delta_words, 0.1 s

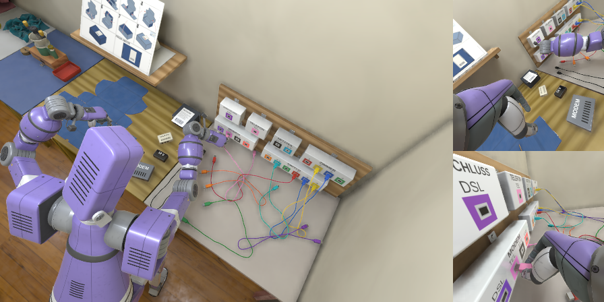R 114 1156 763, 42 73 54, 80 -2 -60, 2, tips 15 36 124, 16 60 126, 7 45 63, -11 43 56. L -437 988 664, 1 100 0, -77 1 -63, 15, tips 15 -25 124, 15 -68 125, 6 -43 75, -10 -40 67. Base. Camera 1251, 9 86 50, 99 -10 0

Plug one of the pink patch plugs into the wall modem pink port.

R right 1 up 1 away 6 tipaway 0 close 2t506533484i507465481m500500500r500500500 L right 0 open 1t500501500i501500500m500500500r500500500 B500500500
